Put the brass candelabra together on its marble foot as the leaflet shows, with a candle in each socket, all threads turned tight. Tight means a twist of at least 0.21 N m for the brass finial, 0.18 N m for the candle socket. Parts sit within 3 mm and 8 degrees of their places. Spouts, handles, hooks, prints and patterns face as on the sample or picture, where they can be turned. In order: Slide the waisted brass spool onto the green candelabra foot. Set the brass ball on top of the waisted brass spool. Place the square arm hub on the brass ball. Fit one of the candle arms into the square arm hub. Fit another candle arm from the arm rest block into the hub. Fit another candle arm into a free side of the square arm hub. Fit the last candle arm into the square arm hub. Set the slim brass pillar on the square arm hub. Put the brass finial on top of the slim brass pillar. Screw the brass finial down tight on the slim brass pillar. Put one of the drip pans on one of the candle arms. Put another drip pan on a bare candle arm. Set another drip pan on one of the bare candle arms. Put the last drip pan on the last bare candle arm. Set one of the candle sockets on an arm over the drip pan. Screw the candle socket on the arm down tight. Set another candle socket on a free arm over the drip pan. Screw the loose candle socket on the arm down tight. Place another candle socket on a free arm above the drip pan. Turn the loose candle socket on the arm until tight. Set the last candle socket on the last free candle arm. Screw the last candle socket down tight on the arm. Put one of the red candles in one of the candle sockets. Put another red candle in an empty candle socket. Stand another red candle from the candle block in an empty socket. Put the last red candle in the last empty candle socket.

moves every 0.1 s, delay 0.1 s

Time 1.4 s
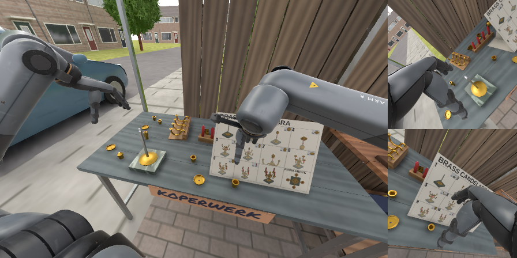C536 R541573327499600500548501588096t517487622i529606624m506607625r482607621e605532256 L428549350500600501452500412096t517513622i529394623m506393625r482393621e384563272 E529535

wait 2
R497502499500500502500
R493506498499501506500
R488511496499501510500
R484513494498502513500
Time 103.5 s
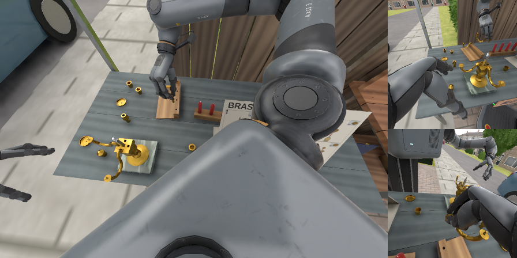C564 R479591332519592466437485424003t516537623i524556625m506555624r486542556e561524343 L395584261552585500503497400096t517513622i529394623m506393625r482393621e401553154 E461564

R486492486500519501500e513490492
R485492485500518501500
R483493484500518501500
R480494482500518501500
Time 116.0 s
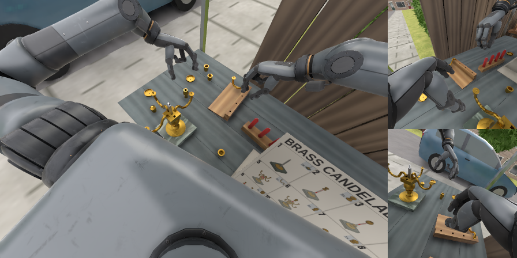C566 R549582324472596494438486577017t517530624i525564625m506564624r487540567e619514234 L493582352527586456417498444075t517499624i528409625m506407625r487460567e392550301 E530565

L529495532503481500500t500489500i499512500m500512500e512466521
L534496531503481500500t500489500i499512500m500512500e516482524
L538497531503482500500t500490500i499512500m500512500e519506528
L544499529504483500500t500491500i499512500m500512500e527526532
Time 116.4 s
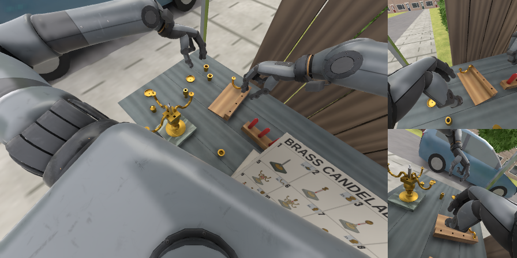C566 R549582324472596494438486577017t517530624i525564625m506564624r487540567e619513235 L506580366537587467435499424046t517485624i526424625m506423625r487460567e397539310 E530565

L549499527505485500500t500491500i499511500m500512500
L552503523504488500500t500490500i499506500m500505500
L554505519504490501500t500497500i500502500
L555507515505493501500t500491498i500506498m500505498r500500499
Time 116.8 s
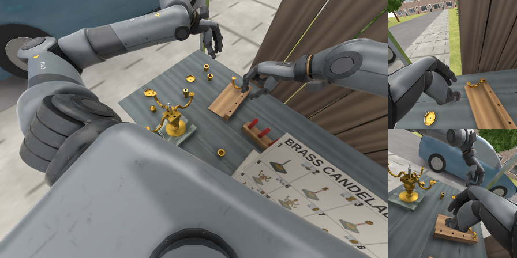C566 R549582324472596494438486577017t517530624i525564625m506564624r487540567e619514234 L526581378542588479451503413023t517474624i525435625m506434625r487460567e411552324 E530565

L555511512505496501500t500498500i500501500m500503500r500500501
L554516508505499501500t500496499i500503499m500502499r500499500
L553520503505502501500t500502501i500498501m500499501r500500501
L550526498505507501500t500498500i500501500m500501500
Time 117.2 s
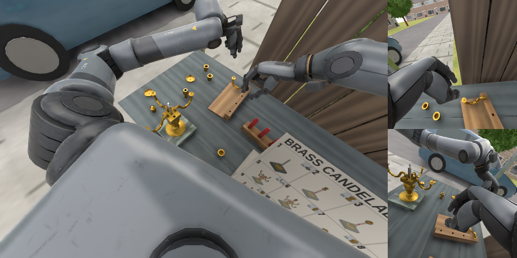C566 R548582324472596494438486577017t517530624i525564625m506564624r487540567e619514234 L549586383541590487455507411016t517470623i525438624m506437624r487459567e432563334 E530565

L544531493505512501500t501492498i500503499m500504499r500500498
L534536487504515500500t500499500i500499500m500500501r500500499
L524539483503518500500m500498501e514509499
L514538482503519500500r500500501e505506498
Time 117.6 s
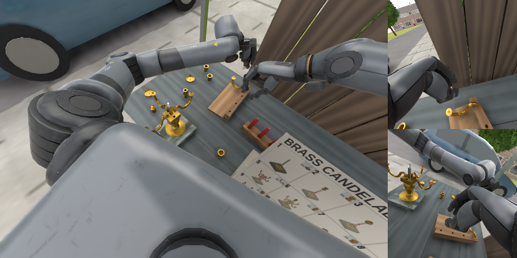C566 R548582324472596494438486577017t517530624i525564625m506564624r487540567e619514234 L565600380537591484440511421013t517467623i525438624m506438624r487460566e447569336 E530565

L506533483502518499500m500499500e501504498
L501527485501514499500e498503498
L499518490501509500500
L498508495500505500500
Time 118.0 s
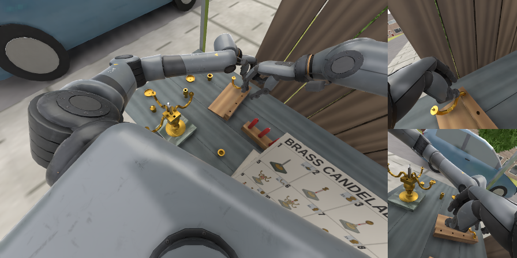C566 R549582324472596494438486577017t517530624i525564625m506564624r487540567e619514234 L568613373533592479423514438017t517470623i525436625m506436625r487460567e449571335 E530565

hold
hold
L502509499
L504518499501499500500
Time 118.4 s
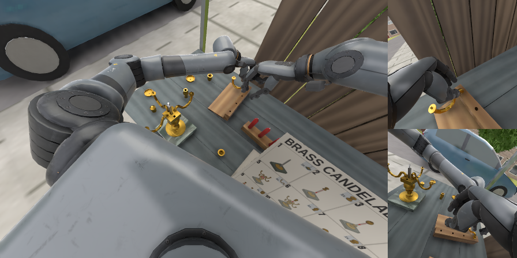C566 R549582324472596494438486577017t517530624i525564625m506564624r487540567e619514234 L567614372533592478421514440017t517470623i525436625m506436625r487460567e449571335 E530565

L505521497
L506518496500500500500
L504511497
hold
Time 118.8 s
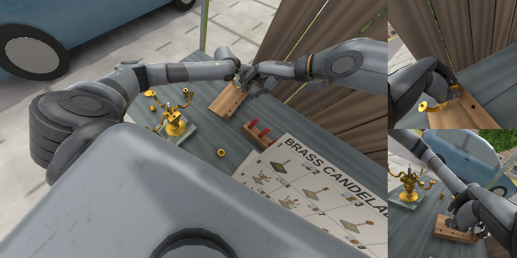C566 R548582324472596494438486577017t517530624i525564625m506564624r487540567e619514234 L570623371533592478421514440017t517470623i525436625m506436625r487460567e451575333 E530565

hold
Lt500498500i500502500m500503500
Lt500495500i500505500m500506500
hold
Lt500495500i500505500m500506500
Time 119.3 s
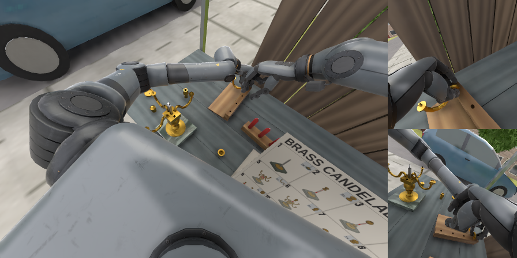C566 R549582324472596494438486577017t517530624i525564625m506564624r487540567e619514234 L570623371533592478422514440013t517468624i525438625m506439625r487460567e452575333 E530565

Lt500496500m500506500
Lt500501500i500500499m500506500
Lt500496499i500503499m500502499
Lt501488496i500506498m500504497r500500498
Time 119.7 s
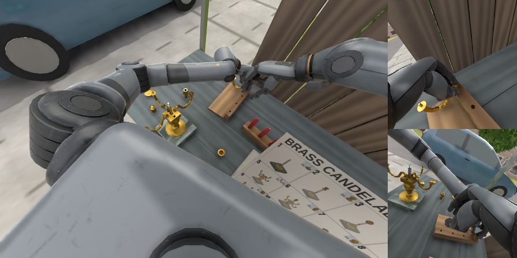C566 R549582324472596494438486577017t517530624i525564625m506564624r487540567e619514234 L570623371533592478422514440007t517466624i525441624m506445626r487460567e452575333 E530565

Lt502480493i499509497m500507495r500500497
Lt502480492i499509497m500508495
Lt502481493i499510497r500500497
Lr500500497
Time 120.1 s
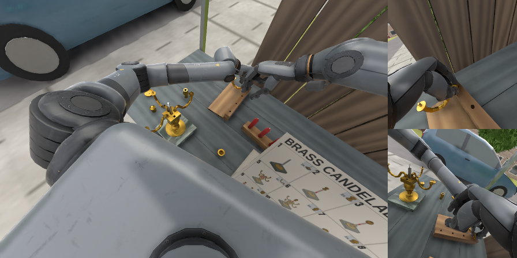C566 R548582324472596494438486577017t517530624i525564625m506564624r487540567e619514234 L570623371533592478422514440003t517463623i524442624m506445624r487459564e452575333 E530565

Lm500509496
Lr500500497
hold
L500499500
L500493500i499510496r500499498
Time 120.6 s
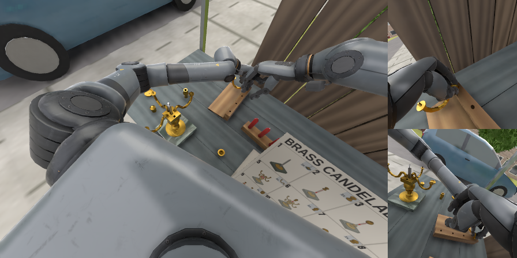C566 R549582324472596494438486577017t517530624i525564625m506564624r487540567e619514234 L570623371533592478422514440003t517463623i524443625m506445624r487459560e452575333 E530565

L500485500
L500481500
L499482500r500499498
L500489499
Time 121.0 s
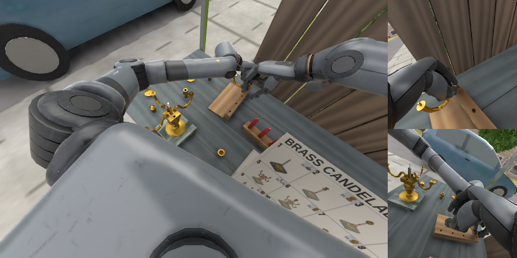C566 R548582324472596494438486577017t517530624i525564625m506564624r487540567e619514234 L570617371533592478422514439003t517463623i524443624m506445625r487458558e451573334 E530565

hold
hold
L494488497
L487475493
